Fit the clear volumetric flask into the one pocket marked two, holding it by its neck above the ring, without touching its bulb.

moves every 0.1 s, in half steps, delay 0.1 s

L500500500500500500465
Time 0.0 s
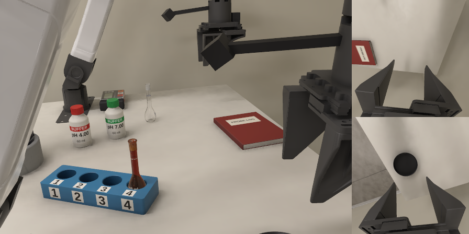C521 R530544322499600502493498600075 L518546467500600498492502600075

L501496492497506492500
L502488478494516483500
L494480464493528473500
L483468450490538465500
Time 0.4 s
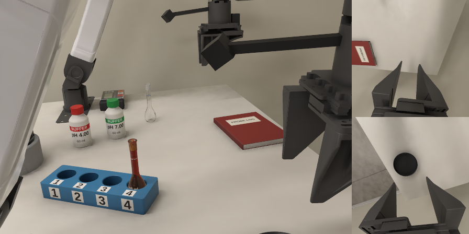C521 R530544322499600502493498600075 L517547466501600497493503600040

L473458436488546459500
L464458429487550457500
L454468428488550459500
L448480427488550463500
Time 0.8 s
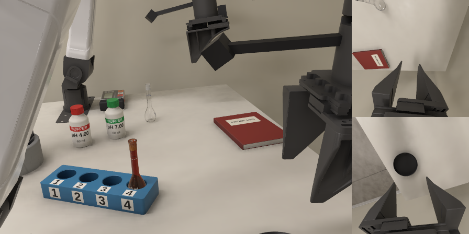C521 R530544322499600502493498600075 L511542459514599493512505599040

L448488427488552463500
L450492429486552463500
L452494429486552463500
L452494427486550463500
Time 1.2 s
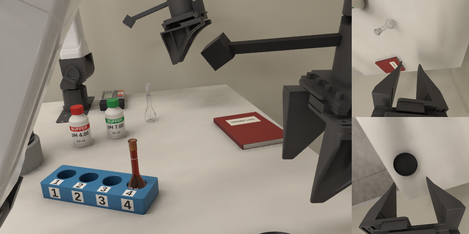C521 R530544322499600502493498600075 L501541449525596485534506594040

L452494425488550463500
L448498425488548465500
L451502435491544469500
L458506448493538473500
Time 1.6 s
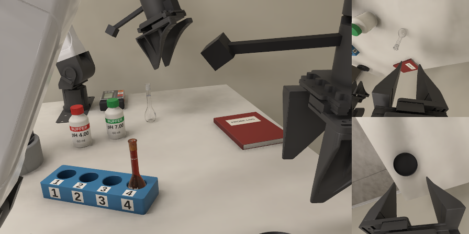C521 R530544322499600502493498600075 L492541440534590474555503584040

L470508463496530478500
L481508472498522482500
L490506481499516486500
hold
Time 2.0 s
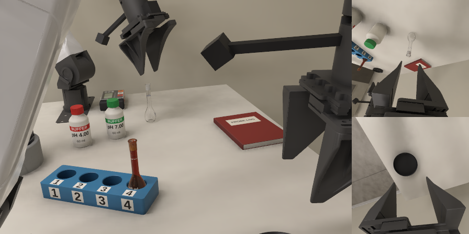C521 R530544322499600502493498600075 L485542434537587467566500575040

hold
hold
L513510493499500490500
L519522490497498490500
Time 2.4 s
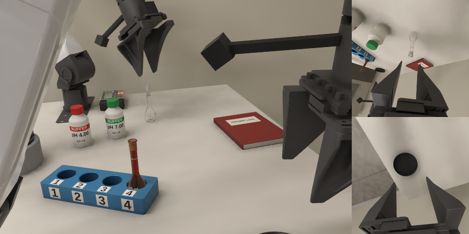C521 R530544322499600502493498600075 L485542433538586466567499574040

L519534488497498488500
L513542491
L507546493499498494500
L504548496502498498500
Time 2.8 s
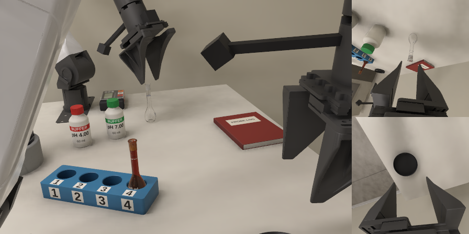C521 R530544322499600502493498600075 L486547432539585466568499574040

L504538498
L504532498502498500500
L504524500
hold
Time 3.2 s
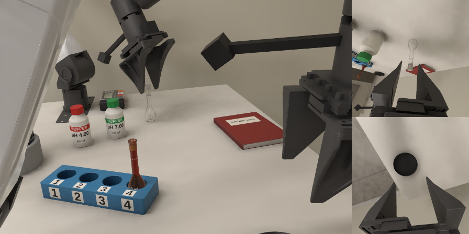C521 R530544322499600502493498600075 L485552432539586466568499573040

hold
hold
L502514502504496500470
L500514502
hold
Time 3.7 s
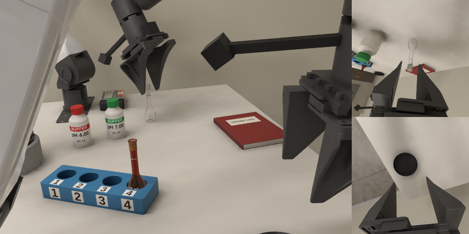C521 R530544322499600502493498600075 L486552432539585465568499573034

L500514500502498502500
L500514502502498502497
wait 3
L489488507505498506500
L479462512505500508500
L485436508505502508500
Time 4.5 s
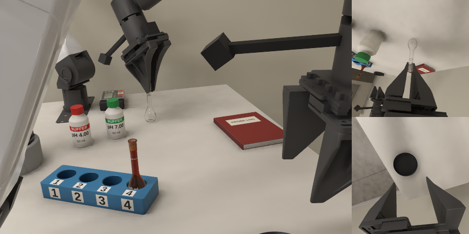C521 R530544322499600502493498600075 L486552432539585466568498573011

L495412494502506504500
L510406461500508496500
L511420429500508496500
L505448391500512496500
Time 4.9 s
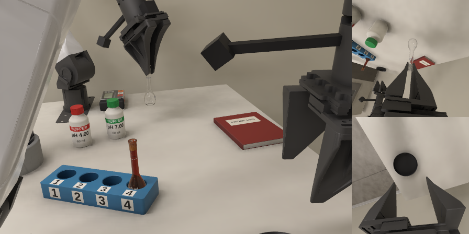C521 R530544322499600502493498600075 L487540430540584464570498572011

L500470369497510494500
L491484358497510494500
L487488353495508494500
L482488351493508495500
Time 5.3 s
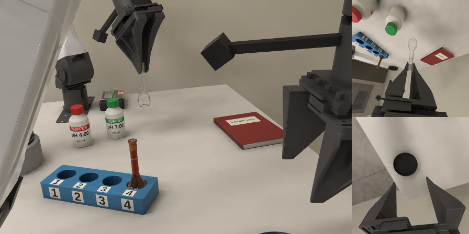C521 R530544322499600502493498600075 L484536411534585460578498562011

L478490349493508495500
L470492352493508495500
L465496355495508494500
L456500368502508498500
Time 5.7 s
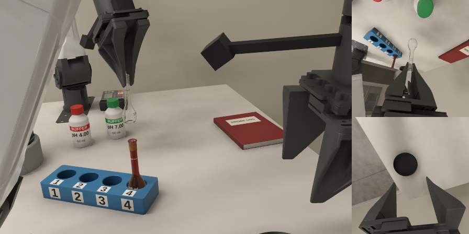C521 R530544322499600502493498600075 L478537390530585457584498554011

L449504381506508499500
L450504385506508499500
L452506388504506500500
L463510393498502498500
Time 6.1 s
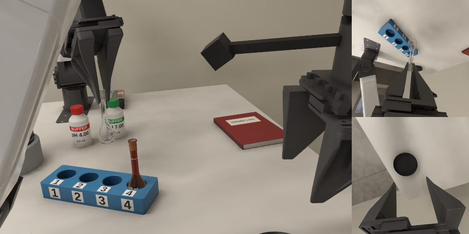C521 R530544322499600502493498600075 L470537371526585454589498546011

L476514402492500497500
L485530437496496496500
L495540468500494498500
L500534484502494498500
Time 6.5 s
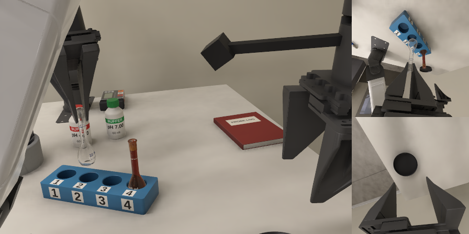C521 R530544322499600502493498600075 L465540360524585453590498543011

hold
hold
hold
L501532488500496498500
L502540482498498496500
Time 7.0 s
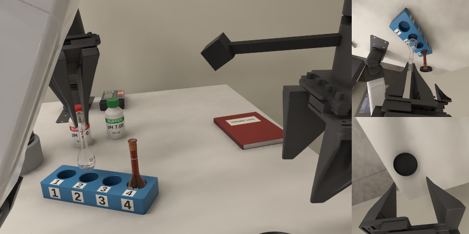C521 R530544322499600502493498600075 L465540358525585453590498544011

L500550482
L501554486
L499556490
L499554494502498496500
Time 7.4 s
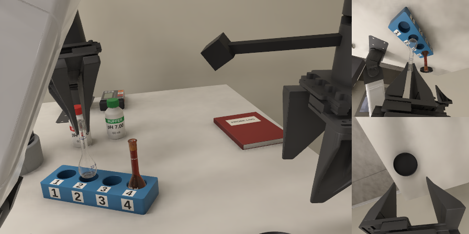C521 R530544322499600502493498600075 L465543357525584452590498544011

L500550496
L500546496502498498500
L499540494504498498500
L500536496
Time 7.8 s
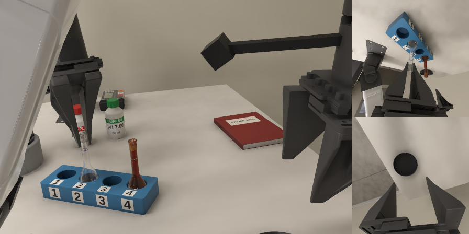C521 R530544322499600502493498600075 L465548358525584452590498544011

L500532496
hold
hold
L500532498504498498521
hold
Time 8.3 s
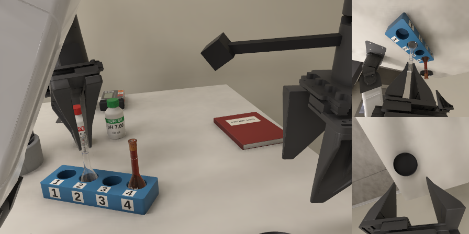C521 R530544322499600502493498600075 L465549358526584452590498544011

hold
hold
L498504502
L495466511502498498500
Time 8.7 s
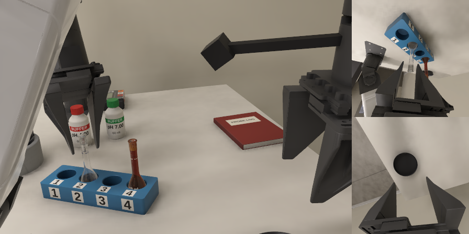C521 R530544322499600502493498600075 L465550357526584452590498544032

L492438517
L490416521504498500500
L490396519
L488382523
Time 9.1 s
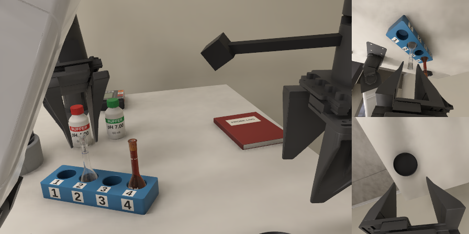C521 R530544322499600502493498600075 L465546359525585454590497544032

L485382532496496498500
L482390540
L482402540496496498500
L484414536496496496500
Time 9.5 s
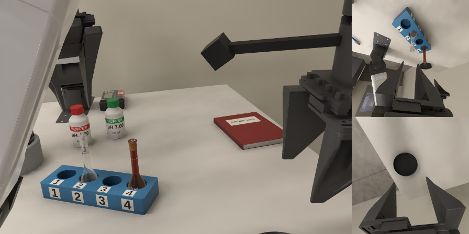C521 R530544322499600502493498600075 L464532360525584452590498544032

L487432528496496496500
L490448521
hold
hold
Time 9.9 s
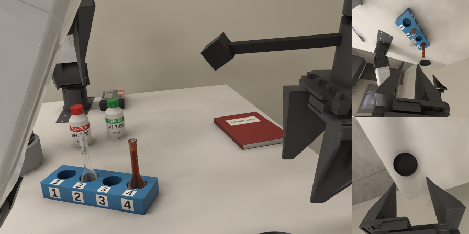C521 R530544322499600502493498600075 L463526363525584452590498544032

hold
L497468506
hold
hold
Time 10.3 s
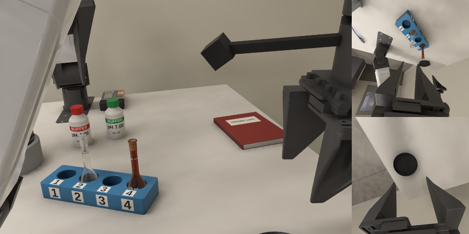C521 R530544322499600502493498600075 L463526364525584453590498544032

hold
hold
hold
hold
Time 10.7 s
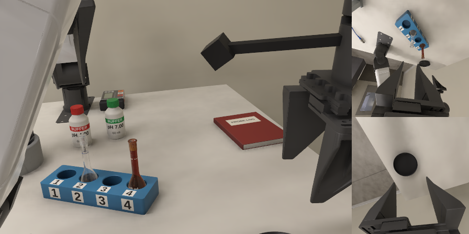C521 R530544322499600502493498600075 L463526364525584453590498544032

hold
hold
hold
hold
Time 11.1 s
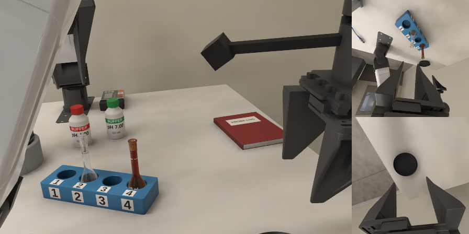C521 R530544322499600502493498600075 L463526364525584453590498544032

done
